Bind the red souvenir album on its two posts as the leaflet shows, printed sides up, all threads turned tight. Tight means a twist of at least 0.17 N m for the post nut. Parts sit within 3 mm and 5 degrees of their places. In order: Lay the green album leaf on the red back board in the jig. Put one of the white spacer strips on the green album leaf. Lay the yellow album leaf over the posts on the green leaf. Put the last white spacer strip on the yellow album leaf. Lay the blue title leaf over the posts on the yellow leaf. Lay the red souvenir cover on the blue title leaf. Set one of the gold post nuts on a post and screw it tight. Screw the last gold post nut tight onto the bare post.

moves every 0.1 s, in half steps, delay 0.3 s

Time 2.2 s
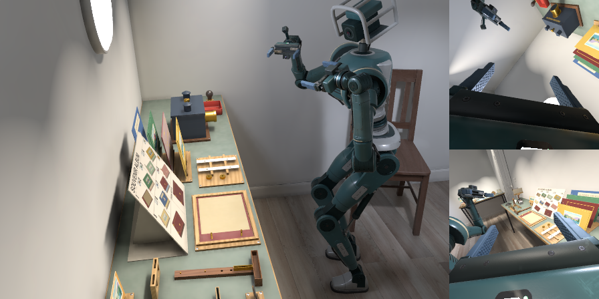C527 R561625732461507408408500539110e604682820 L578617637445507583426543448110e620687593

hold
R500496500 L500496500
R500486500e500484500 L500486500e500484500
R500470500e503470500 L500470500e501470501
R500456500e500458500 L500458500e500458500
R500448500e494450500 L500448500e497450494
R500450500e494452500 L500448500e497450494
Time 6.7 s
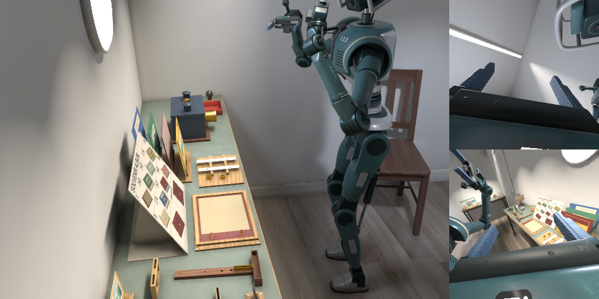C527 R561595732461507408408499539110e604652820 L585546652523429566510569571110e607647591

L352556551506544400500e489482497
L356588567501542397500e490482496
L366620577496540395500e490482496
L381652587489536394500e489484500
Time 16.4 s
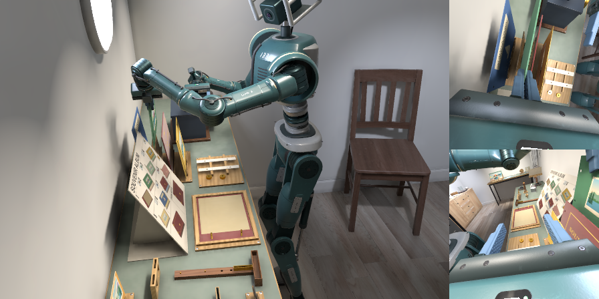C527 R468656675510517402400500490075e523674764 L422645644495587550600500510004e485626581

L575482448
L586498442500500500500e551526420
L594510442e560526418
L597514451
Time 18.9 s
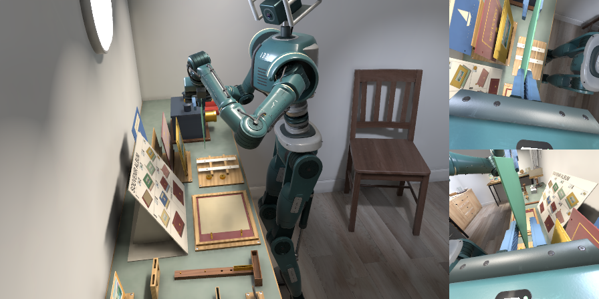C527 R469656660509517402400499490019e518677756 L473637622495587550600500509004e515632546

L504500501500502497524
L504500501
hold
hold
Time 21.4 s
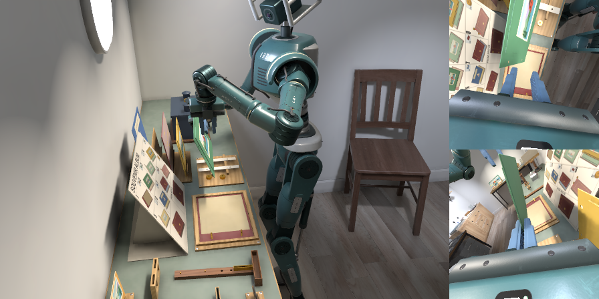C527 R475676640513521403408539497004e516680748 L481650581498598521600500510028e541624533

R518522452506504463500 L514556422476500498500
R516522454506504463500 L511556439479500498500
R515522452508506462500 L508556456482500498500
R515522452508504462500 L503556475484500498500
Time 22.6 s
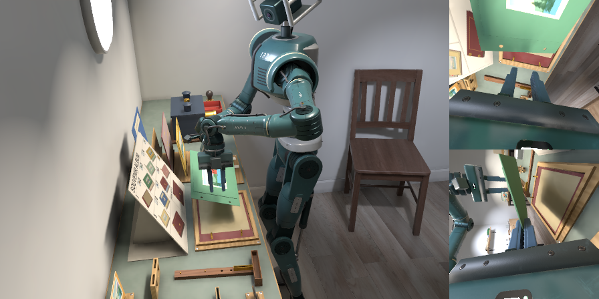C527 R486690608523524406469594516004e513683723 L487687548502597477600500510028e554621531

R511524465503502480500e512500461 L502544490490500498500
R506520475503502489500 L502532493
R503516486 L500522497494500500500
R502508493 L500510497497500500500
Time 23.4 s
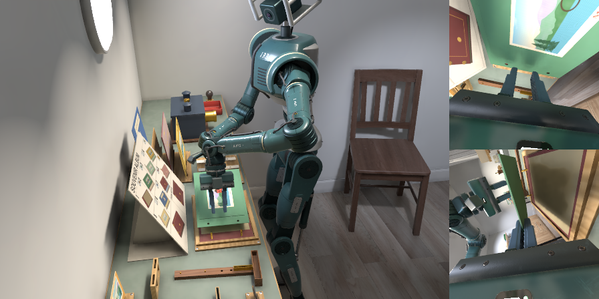C527 R490699595526523406498597523004e516683709 L487704544503594466600500509028e550630533

R502502490499498499500
R506506480e493494484
R508510473e485490484
R506510475e485490487
R505508482e489492488 Le496494499
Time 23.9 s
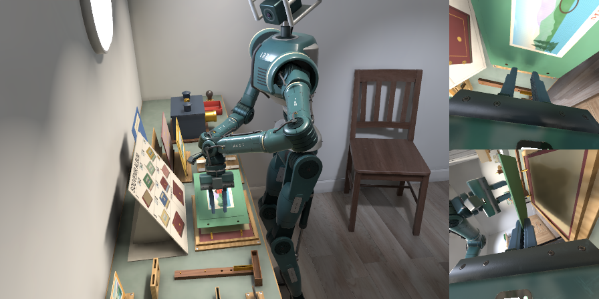C527 R490699594527523406498597523004e516683708 L487704544503594466600500509028e550629533

R504508490e493494493
R501510496e494496497 L500500500
R500514500
R499516501
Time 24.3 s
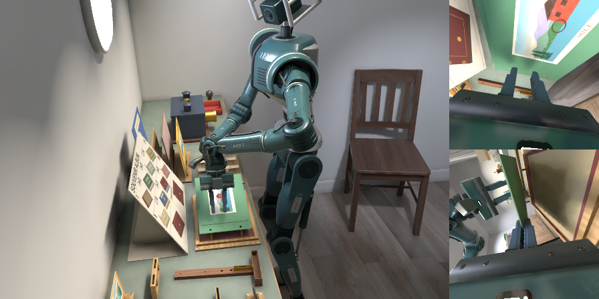C527 R491701589527522406498597523004e513681705 L487704544503594466600500509028e550629533

R500520500
R500522500
R500520500
R500512500e494498500
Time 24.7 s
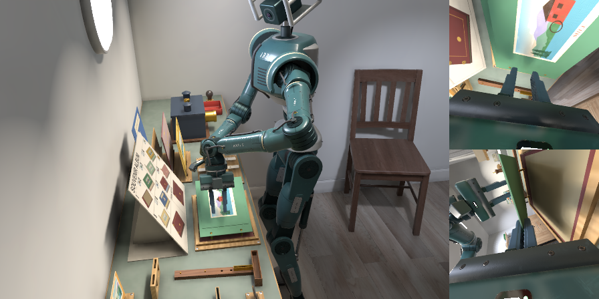C527 R491704588527522406498597522004e512680704 L487704544503594466600500509028e550629533

hold
hold
hold
hold
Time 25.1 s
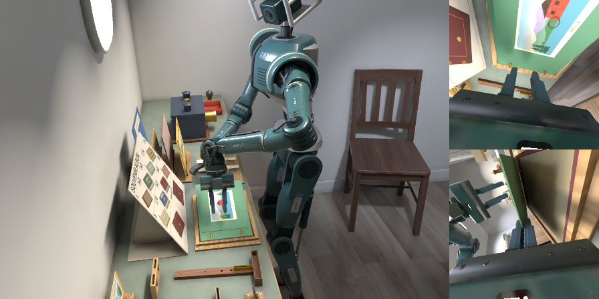C527 R491708588527522406498597523004e513680703 L487704544503594466600500509028e550629533

hold
R500500500500500500540 L500500500500500500512
R500500500500500500540
R499500501500500500540
R499500501500500500540
R500500500500500500538
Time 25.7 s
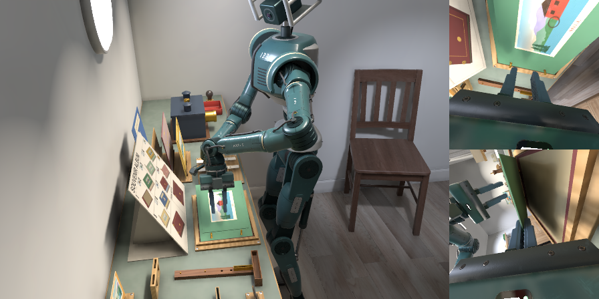C527 R491708588527523407498597523004e512680704 L487704544503594466600500509033e550629533

hold
hold
hold
hold
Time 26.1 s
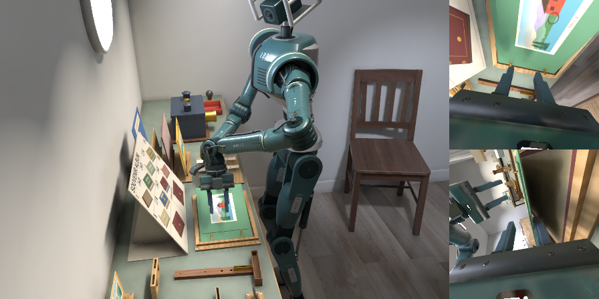C527 R491708588527523407498597523040e512680704 L487704544503594466600500509040e550629533

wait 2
R500502503
R500506503
R500506503
R499506504
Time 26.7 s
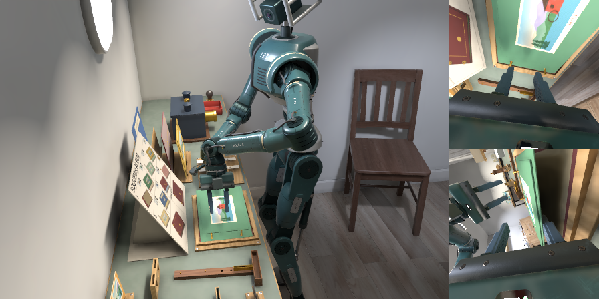C527 R491708588527523407498597523060e512680704 L487704544503594466600500509040e550629533

R498504507
R500504511
R500502517
R498502527 L498498510501496501500
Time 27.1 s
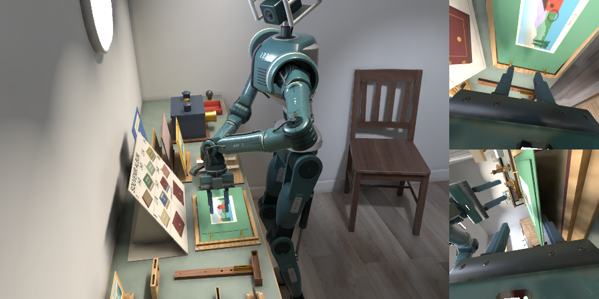C527 R491709589527523407498597523060e512680704 L487704544503594466600500509040e550629533

R497500534 L497496523503490503500
R495492544 L495492538506484506500
R496478551 L493488554507478510500
R495462558499498501500 L490486568510474513500
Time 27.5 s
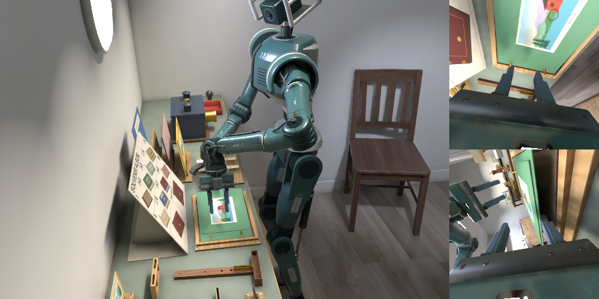C527 R491710592527523406498597523060e513681707 L487704545503594466599500511040e550629533

R493448562497498506500 L489486575512470513500
R489444563496498513500 L489490578512468513500
R488448562495498521500 L490496579511468514500
R485454559495496527500 L490500579512468516500
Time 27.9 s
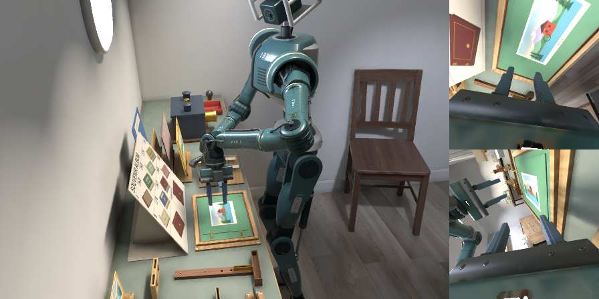C527 R490706603527523407498597523060e512682719 L485702556501596472596506526040e547632534

R485458556492496532500 L491502580514468514500
R483462555491496537500 L491504580512468513500
R482466553491496537500e508492545 L491506580511468514500
R482466553491494537500e508490543 L490506579511466514500
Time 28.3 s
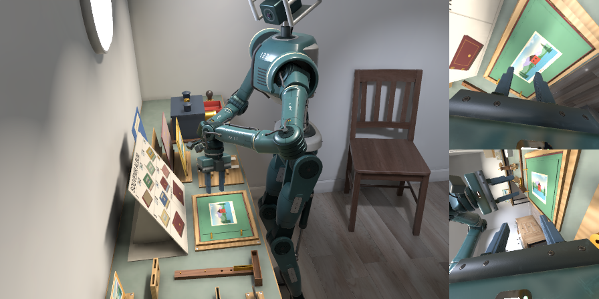C527 R487695617525524406483597520060e510681734 L483701573496598480587513548040e543638536

R483466555492494538500e506488544 L490504579514466514500
R482464556492496538500 L493506579514468514500
R483464555491496537500 L494506578511468514500
R482464553491494537500 L496508579511468514500
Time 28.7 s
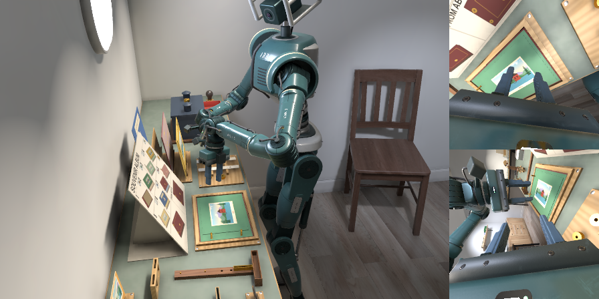C527 R483687628522524405457589513060e511678744 L481702590490599487571516569040e538648542

R482464553491494537500 L501512579514468514500
R482464553491496537500 L506514578514468514500
R483464555492496538500 L507514577511468514500
R483464555492496538500 L507514577511468514500
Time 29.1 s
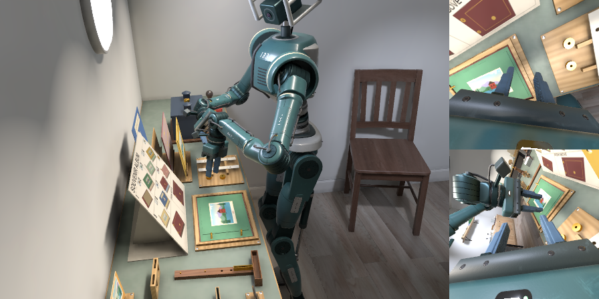C527 R480679640518524405433574506060e512675754 L480703607481598493550516585040e533658550

R483464555491496537500 L507514577512466516500
R482464553491496537500 L507514577512466516500e499544562
R482464553492496538500 L508514575512468513500
R483464555492496538500 L507514571512470513500
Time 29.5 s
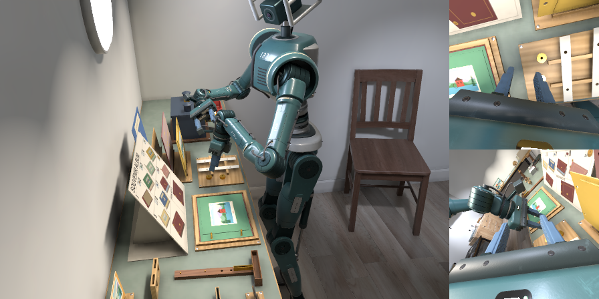C527 R476671652515523404415553500060e515671762 L481706624472596496527512596040e532669562

R483462555491496537500 L507512562511474512500
R485464551492494535500 L505508548507480510500
R485468545494496531500 L504506533504486507500
R488476534495498524500 L501504518503492503500
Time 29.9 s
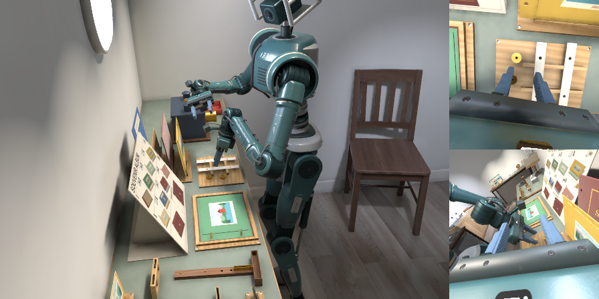C527 R472663664511521403404527495060e518668769 L483709640463593497502504600040e532679576

R494484523495498515500
R496492513497498508500
hold
hold
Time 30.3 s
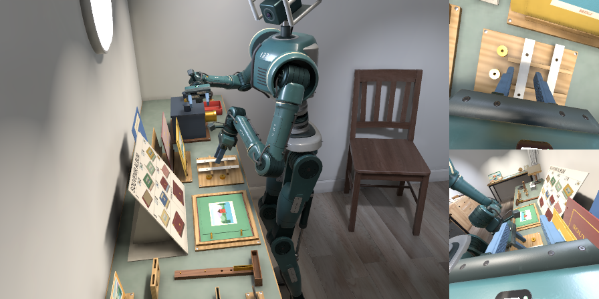C527 R469657674509518402400504491060e520666773 L483710648458591496491500600040e533683584

hold
R500500500 L500506500500500500494
L500514500
L503526500
L503532500
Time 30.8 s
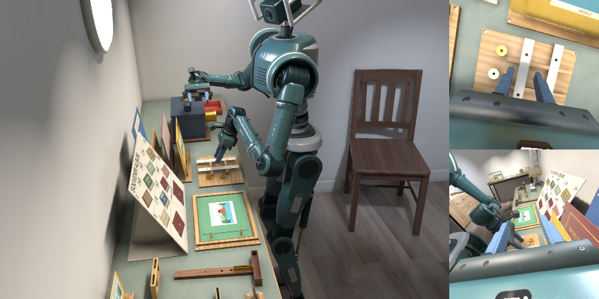C527 R468656675510517402400500490060e520665773 L483710648458591496491500600040e533683584

L500532500
L500530500
L500522500
L500514500
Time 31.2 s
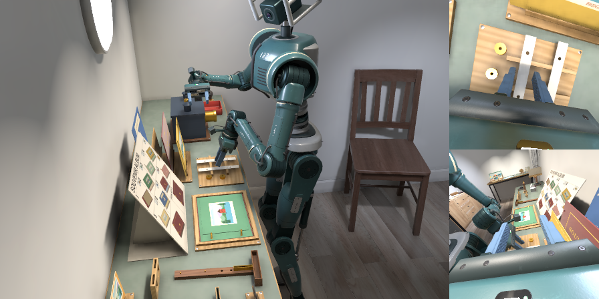C527 R468656675510517402400500490060e520665773 L484715648458591496490500600034e535683583

L500506500
hold
hold
L500500500500500500466
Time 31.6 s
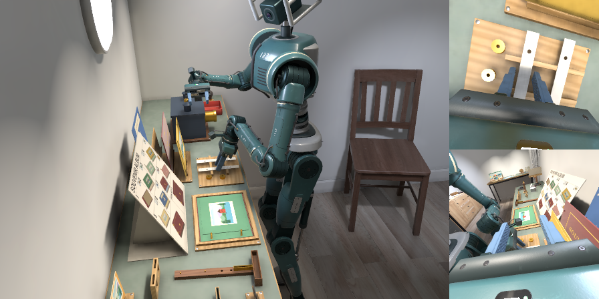C527 R468656675510517402400500490060e520665773 L484720648458591496491500600034e537683583

hold
hold
hold
hold
hold
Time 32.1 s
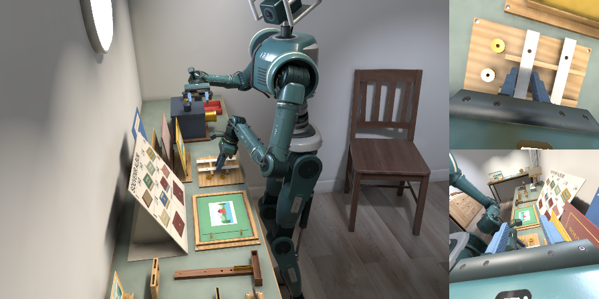C527 R468656675510517402400500490060e520665773 L484720648458591496491500600024e537683583

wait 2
L500498500
L500494500
L500484500e490496496
L499472496
L498464480
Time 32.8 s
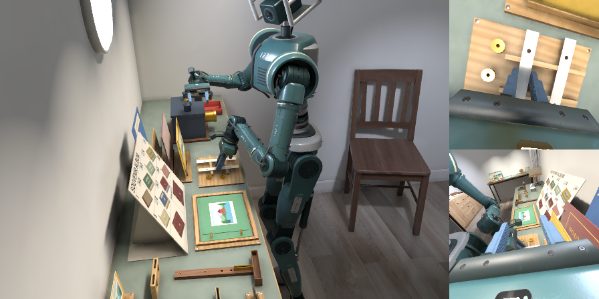C527 R468656675510517402400500490060e520665773 L484720648458591496491500600023e537683583

L495464457
L493470435
L488478412
L486486396
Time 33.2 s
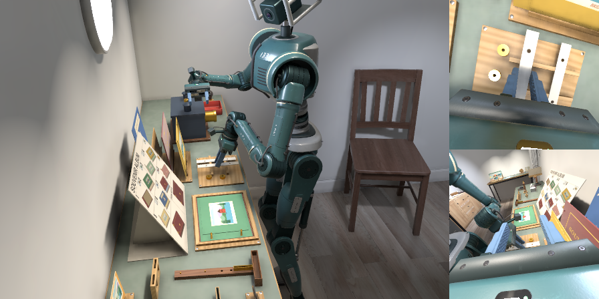C527 R468656676510517402400500490060e520665773 L483714646458591496491500600023e535682581

L486490391e532442403
L487492388e533430404
L487492388
L491492389
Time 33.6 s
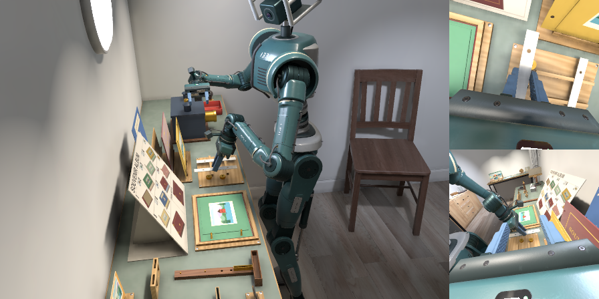C527 R468656675510517402400500490060e521665773 L481710626458591496490500600023e539675566

L496494390
L502498390
L511500390
L516500390
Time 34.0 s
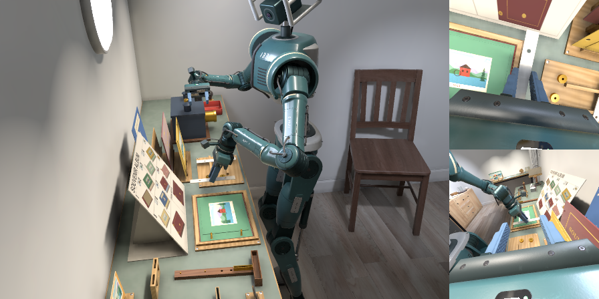C527 R468656675510517402400500490060e520666773 L478708602458591496490500600023e547659547

L518502389
L519502390
L519502390
L517502397
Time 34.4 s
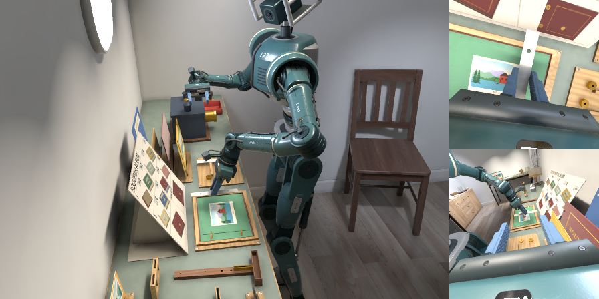C527 R468656675510517402400500490060e520666773 L481708578458591496490500600023e557636535

L516502407
L511502425
L509502449
L505500473
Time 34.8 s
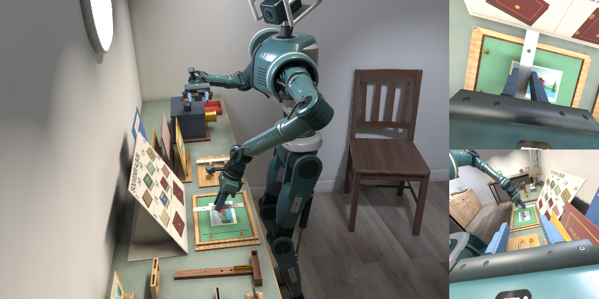C527 R468656675510517402400500490060e520666773 L485708555458591496490500600023e559612531

L502500490
hold
hold
hold
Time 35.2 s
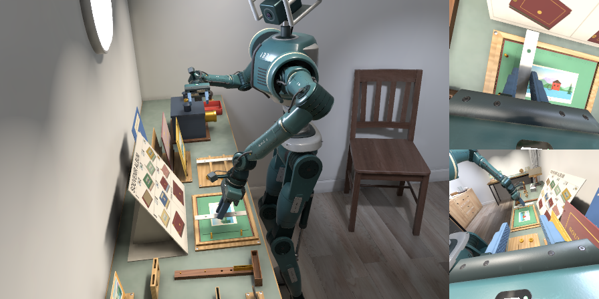C527 R468656675510517402400500490060e520666773 L487708545458591496490500600023e559604531

hold
hold
L500500503
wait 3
L503502494
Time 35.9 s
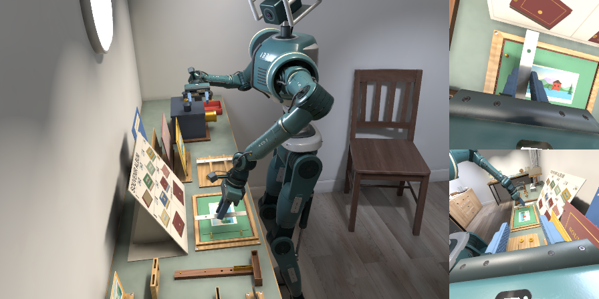C527 R468656675510517402400500490060e520665773 L487708546458591496490500600023e559604531

L504506487
L509512478
L512516469
L513516462
L513516462
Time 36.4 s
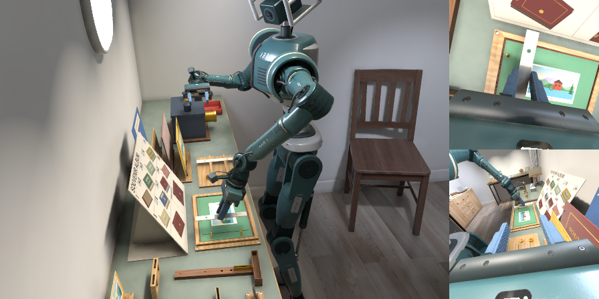C527 R468656675510517402400500490060e520665773 L487709544458591496490500600023e559604531

L510514470
L506512480
L504512490
L501514499
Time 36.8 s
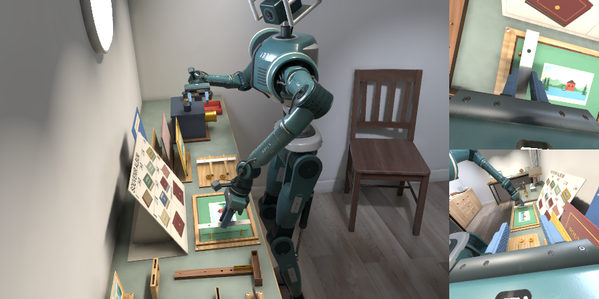C527 R468656675510517402400500490060e520665773 L490713537458591496491500600023e559603532

L500516500
L499516499
L500518500
L500518500
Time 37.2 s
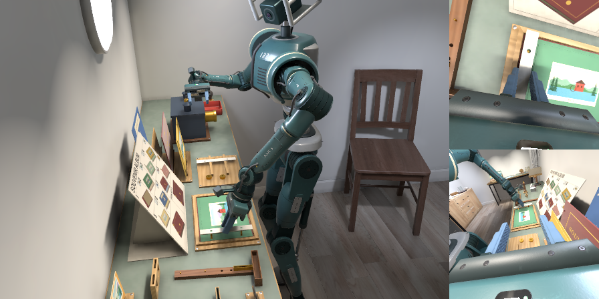C527 R468656675510517402400500490060e520665774 L491715535459591496491500600023e559605531

L500514500
L500508500
L500504500
hold
